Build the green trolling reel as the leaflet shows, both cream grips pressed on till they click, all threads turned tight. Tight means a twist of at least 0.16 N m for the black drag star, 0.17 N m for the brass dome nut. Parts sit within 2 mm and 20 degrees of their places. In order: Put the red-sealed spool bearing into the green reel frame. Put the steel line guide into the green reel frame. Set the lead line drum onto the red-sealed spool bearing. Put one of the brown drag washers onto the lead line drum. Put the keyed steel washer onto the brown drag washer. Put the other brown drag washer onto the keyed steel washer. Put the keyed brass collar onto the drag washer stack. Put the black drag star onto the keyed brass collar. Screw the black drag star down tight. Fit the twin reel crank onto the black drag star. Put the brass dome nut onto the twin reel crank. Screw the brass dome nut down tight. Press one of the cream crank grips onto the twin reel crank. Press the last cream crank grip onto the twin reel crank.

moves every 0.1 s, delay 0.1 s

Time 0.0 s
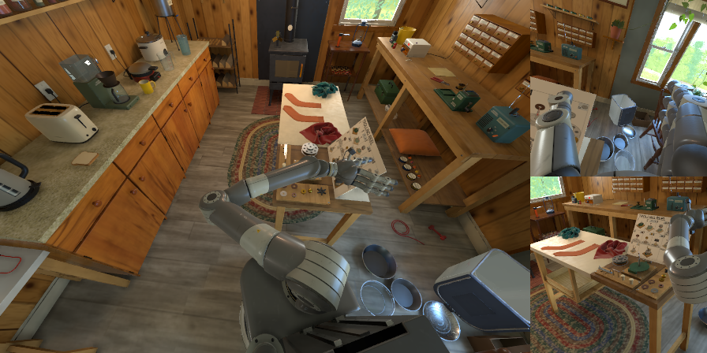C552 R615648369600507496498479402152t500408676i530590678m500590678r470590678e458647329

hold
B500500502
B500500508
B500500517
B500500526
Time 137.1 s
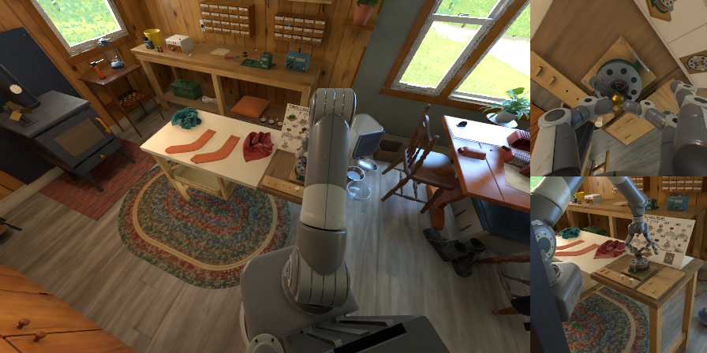C552 R561692430500600500596500530014t500479657i530594676m500517660r470595676e541566352

hold
Rt500504498i500501500
Rt500502499i500508496m500495498r500507497
Rt500499500i500517491m500501500r500520489
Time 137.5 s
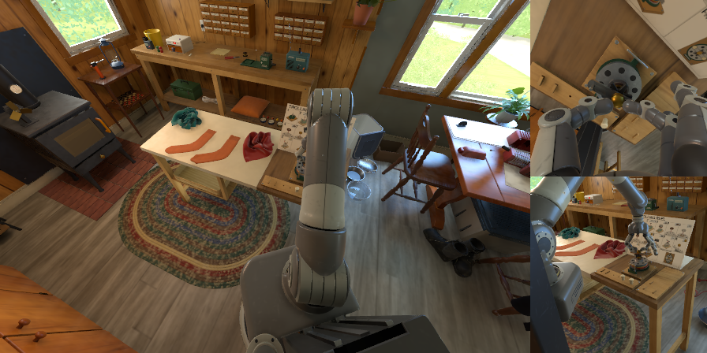C552 R561692430500600500597500523014t500479657i530595676m500517660r470595676e540566352

Rt500497500i500522486m500505500r500522486
Ri500520486r500521485
R499500501t500496501i500515489m500506501r500513490
Rt500495502m500506502
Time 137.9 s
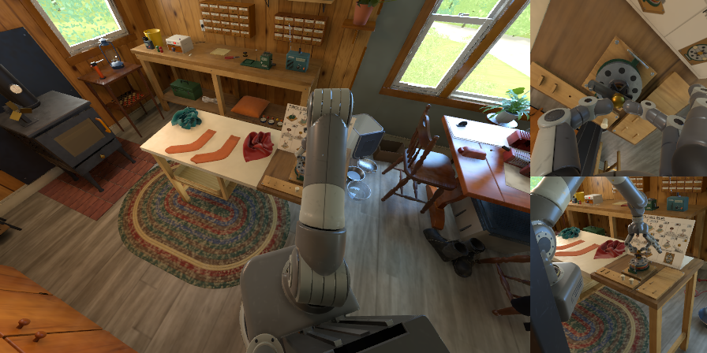C552 R561693430500600500597500524014t500480656i530619662m500517658r470621660e540566352

Rm500507502
Rt500494503m500508503
Rt500493503m500509503
R500498501t500492503m500510503
R500494501
R499488501t500491503m500511504
R499479501m500512504
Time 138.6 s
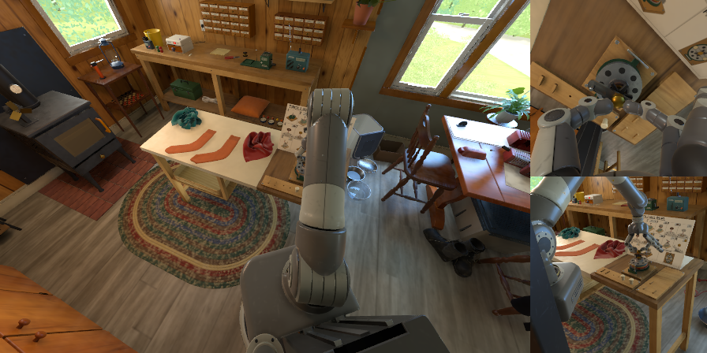C553 R561693429500600500597500524014t500480656i530625657m500517658r470625657e540566352

R499471500t500490503m500514504
R498467500t500489502
R503469501t500495500m500512499
R501493499t500503499m500497498
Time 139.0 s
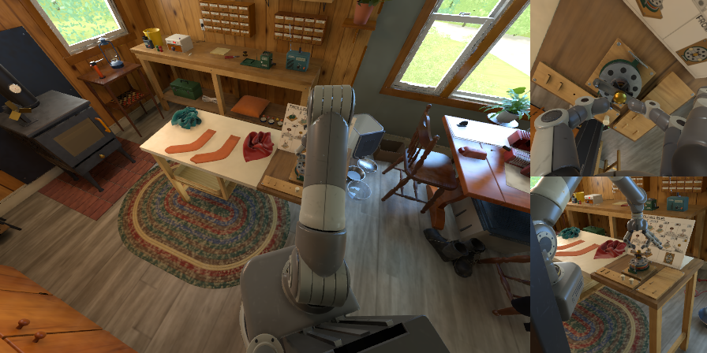C552 R561685430500600501597500524032t500472660i530625657m500528663r470625657e539562349

R501503502499500500500t500505498m500492497
hold
hold
R500500499
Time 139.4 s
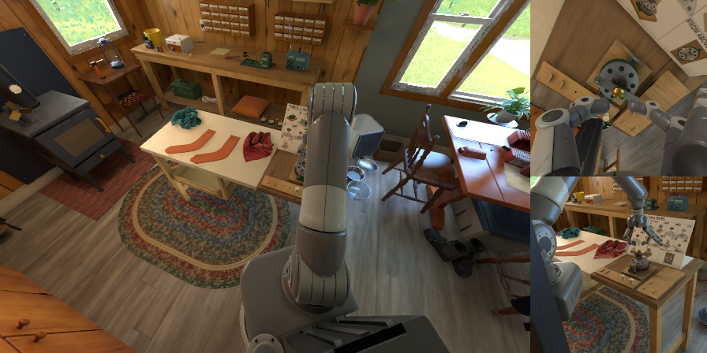C552 R561683430500600501597500524025t500475658i530625657m500523660r470625657e539562349

Rt500501500m500499500
R500501500
R500501499
hold
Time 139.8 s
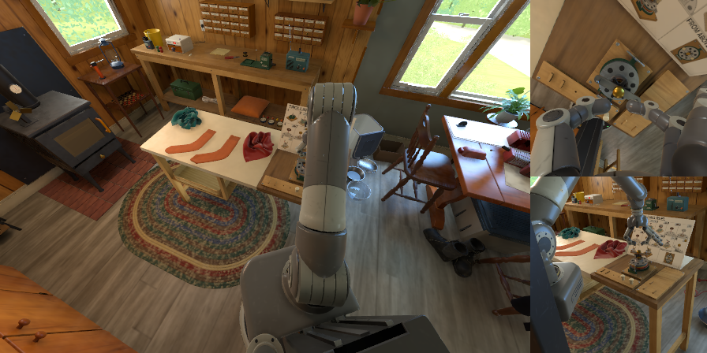C552 R561683430500600500597500524023t500476658i530625657m500522660r470625657e539562349

hold
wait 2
Rt500492508m500508507
Rt500473519m500529518
Rt500448520m500546519
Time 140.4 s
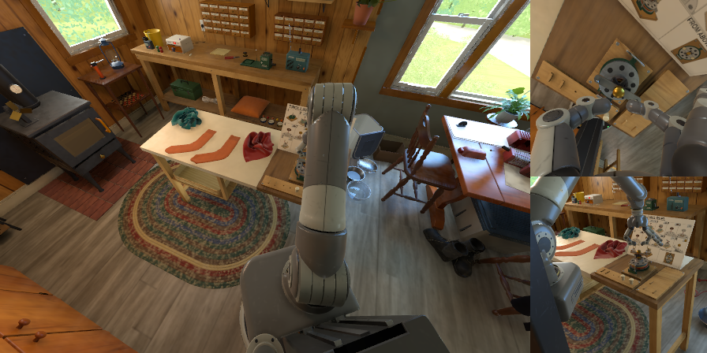C552 R561683430500600500597500524026t500475660i530625657m500524662r470625657e539562349

Rt500443510m500552510
Rt500460501m500535501
Rt500479497m500523497
Rt500489497
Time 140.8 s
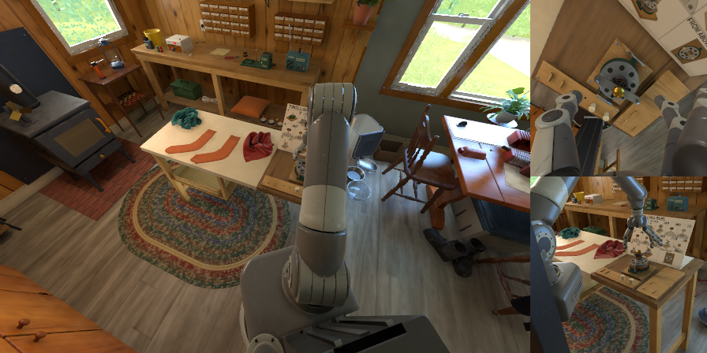C552 R561683430500600500597500524139t500418679i530625657m500580680r470625657e539562349

hold
R500500500500498500500t500501499m500496500
R500500500500485500500t500511500m500488500
R500500500500470500500
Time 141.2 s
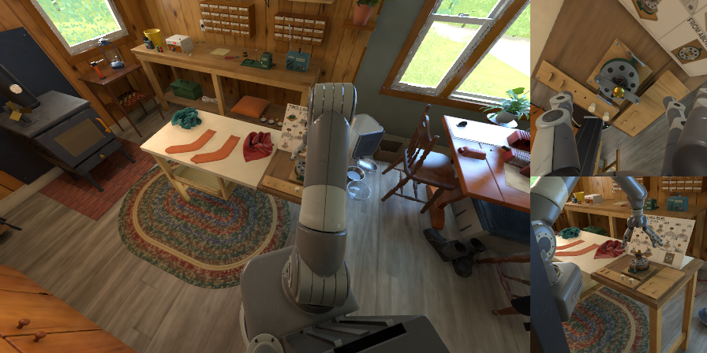C552 R561683430500600500597500525152t500409677i530625657m500589679r470625657e539562349

R500499500500458500500t500510499m500490499
R500499500500452500500t500508499m500490499e519499497
R500500500500450500500t500507499m500489500
R501500500500449500500t500506499m500488500
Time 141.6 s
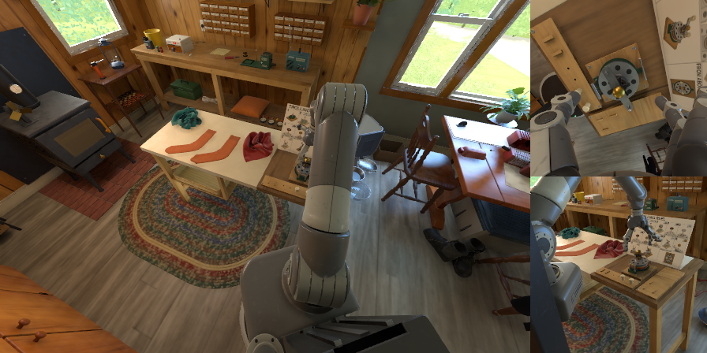C552 R561684430500600500558500581125t500423676i530625657m500572678r470625657e547561347

R500500500500449500500t500507499m500488500
R500500500500449500500t500507500m500488500
R500500499500449500500t500508500m500488500
R500500500500450500500t500509500m500488500
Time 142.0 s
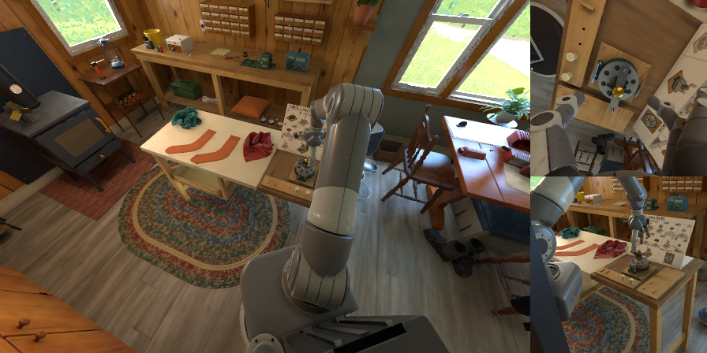C552 R561684430500600500483500598103t500431676i530625657m500557678r470625657e554562346

R500500500500450500500t500509500m500488500
R500500500500449500500t500510500m500488500
R500500500500449500500t500510500m500488500
R501500500500449500500t500510500m500488500
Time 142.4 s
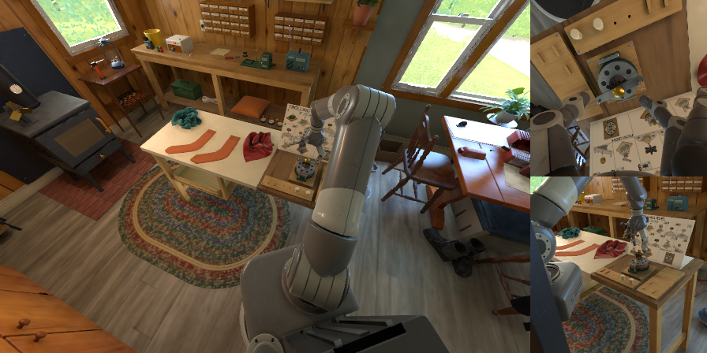C552 R561684430500600500424500565082t500439676i530625657m500544678r470625657e558563345

R500500500500449500500t500509500m500488500
R500500500500450500500t500511500m500488500
R500500500500450500500t500512500m500495500e514507498
R500500500500450500500t500512500m500495500
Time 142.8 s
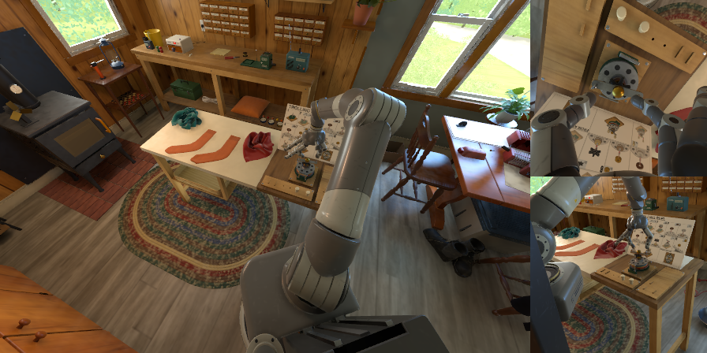C552 R561684430500600500400500492056t500450676i530625657m500530678r470625657e564565344

R500500500500455500500t500512500
R500500500500464499500t500512500
R500500500500480499500t500512500
R499500500500494500500t500502499i500499501m500495499r500499500
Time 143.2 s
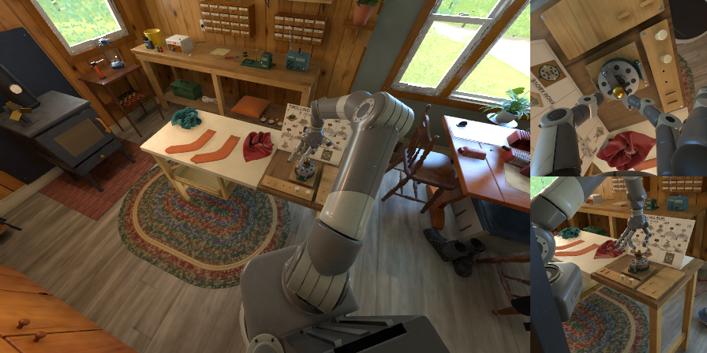C552 R561683430500600500428500431038t500464676i530625657m500525678r470625657e569567343

Rt500503500i500500499m500499500r500500499
Rt500502499i500499500m500498499r500500499
R500499500t500506499i500497502m500495498r500498502
R500500500t500501500i500501499m500501500r500501500
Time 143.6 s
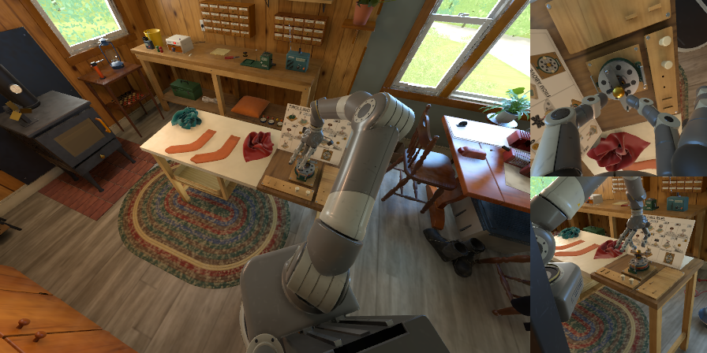C552 R561683430500600500432500427030t500470676i530623658m500523678r470624657e569567343

R500506500t500502500i500499501m500498500r500499501
R500513500i500502499m500504502r500501499
R500514500
R500512500i500501499m500503501
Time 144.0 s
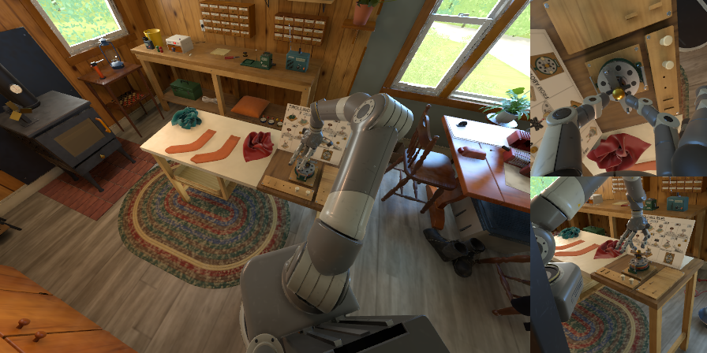C552 R561686430500600500432500427026t500472675i530624658m500522677r470623658e569568344

R500508499m500502500
R500505500
hold
hold
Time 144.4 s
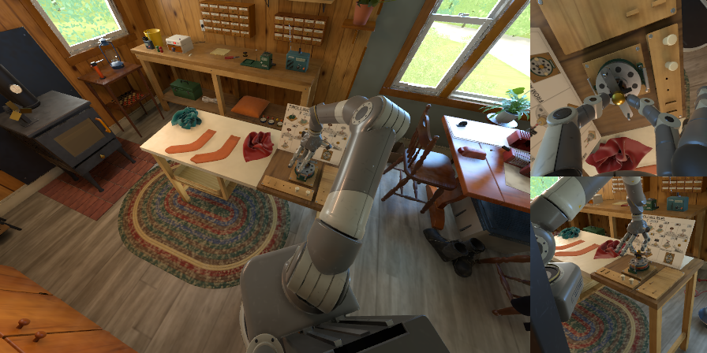C552 R561690430500600500432500427029t500473675i530624657m500525678r470624657e569570346

hold
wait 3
R500499499
hold
hold
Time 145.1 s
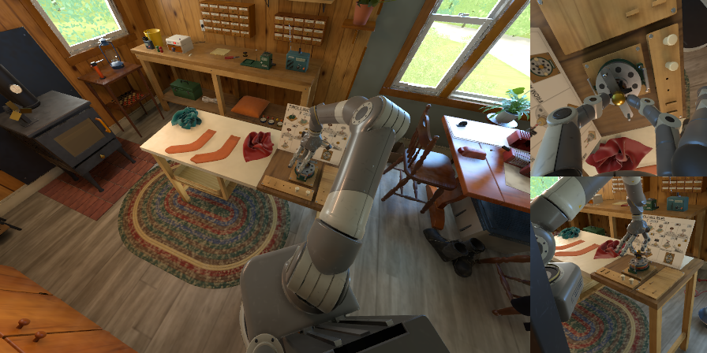C552 R561690430500600500432500427029t500473675i530625657m500525678r470624657e569570345

hold
Rt500504501m500494500
hold
Rm500494500
Rt500505500m500499500
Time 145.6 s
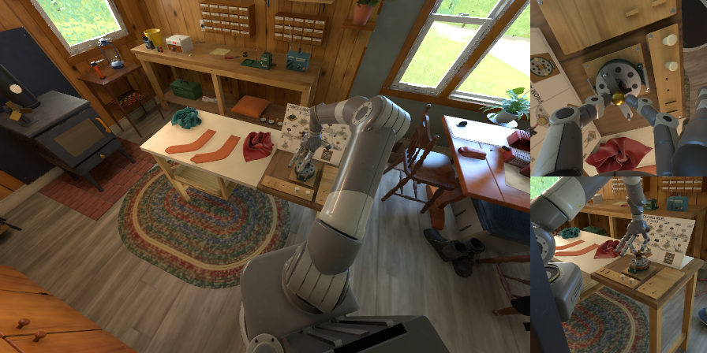C552 R561690430500600500432500427022t500476676i530625657m500521679r470624657e570570345

Rt500503499i500499501m500495498r500499501
Rt500505498i500495504m500490497r500494505
Rt500506497i500493506m500488495r500493506
Ri500492506r500492506
R500500500500509500500t500507498i500492506m500488496r500492506
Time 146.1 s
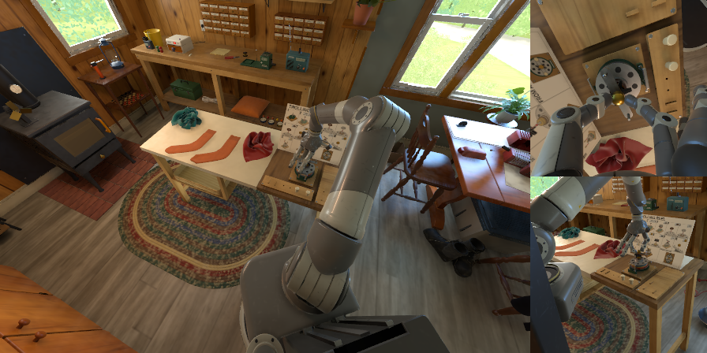C552 R561690430500600500432500427020t500477676i530619661m500520678r470619662e570570345

R500500500500524500500i500492506r500492506
R500499500500537500500i500492505r500492505
R500499500500546500500i500492505r500492505e493497502
R500500500500550500500i500492505r500492505
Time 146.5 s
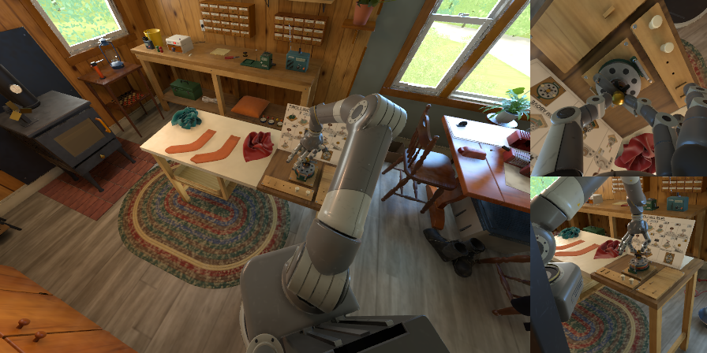C552 R561690430500600500404500471020t500477676i530608669m500520678r470608669e567569346

R501500500500552500500i500492505r500492505
R500500500500553500500i500492504r500492504
R500500500500553500500i500491504r500494503
R500500500500553500500r500495502
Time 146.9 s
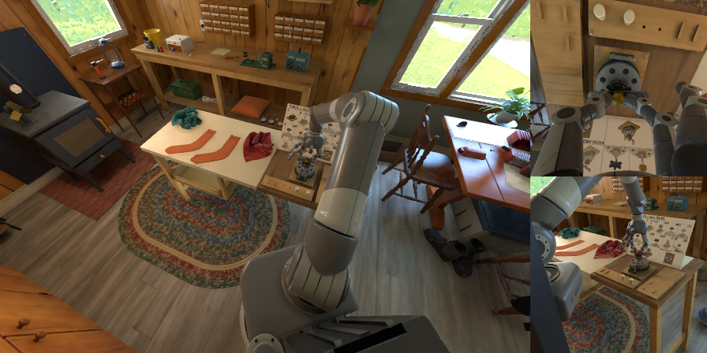C552 R561690430500600500409500540019t500477676i530600674m500520678r470599674e562567347

R500500500500553500500
R500500500500553500500
R500500499500553500500
R500499499500553500500
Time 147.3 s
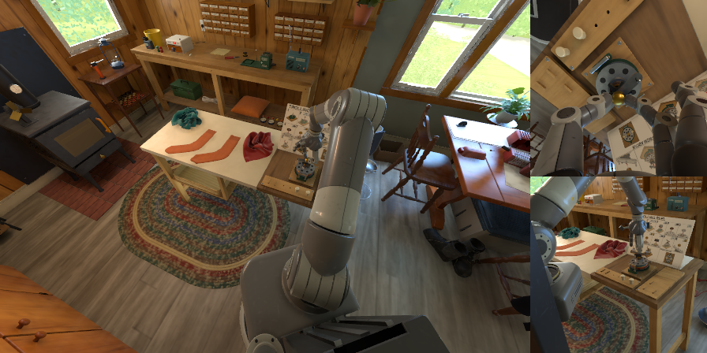C552 R561690430500600500467500594019t500477676i530595676m500520678r470596676e555566348

R500500499500553500500
R500500499500553500500
R500500499500553500500
R500500499500553500500
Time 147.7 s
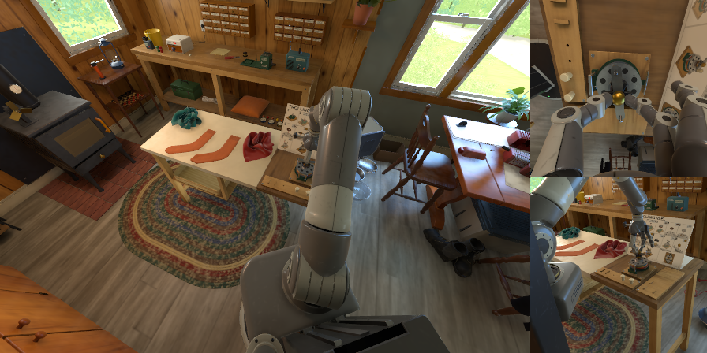C552 R561690430500600500547500588019t500477676i530595676m500520678r470596676e548565350

R500500499500553500500
R500500499500553500500e485500502
R499500499500553499500
R499500500500553499500
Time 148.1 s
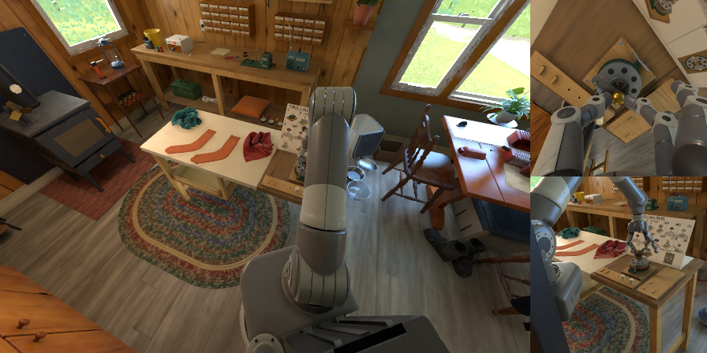C552 R561690430500600500597500525019t500477676i530595676m500520678r470596676e541565351

R499500500500553500500
R500500500500553500500
R499500500500553500500
R499500500500553499500
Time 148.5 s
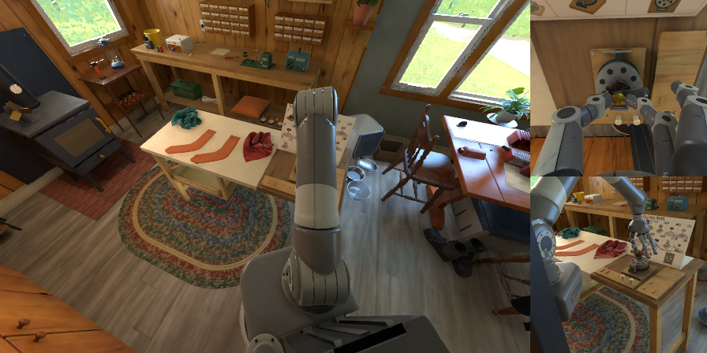C552 R561690430500600500584500447019t500477676i530595676m500520678r470596676e532567353

R499500500500553499500
R500500500500553500500e483506503
R500500500500553500500
R500500500500550500500
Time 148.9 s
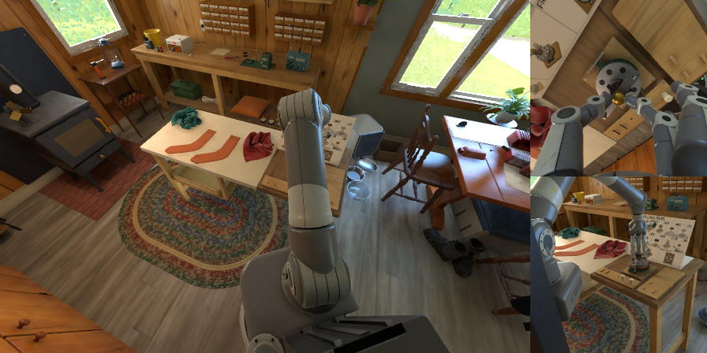C552 R561690430500600500518500402019t500477676i530595676m500520678r470596676e523570354

R499500500500544499500
R499499500500531499500
R500500500500514500500
R500500500
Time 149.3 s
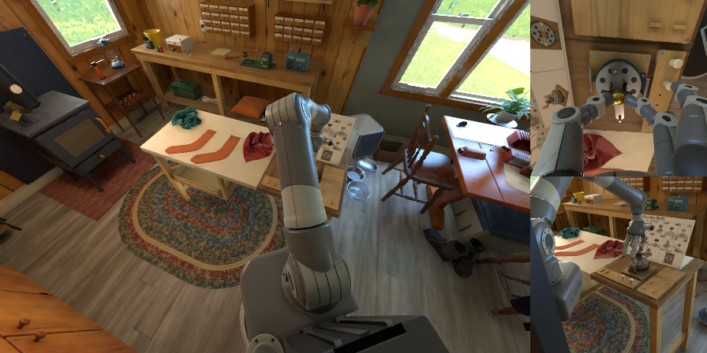C552 R561690430501600500462500407019t500477676i530595676m500520678r470596676e516573355

R500500500500500500500
hold
hold
Rt500504499m500494498
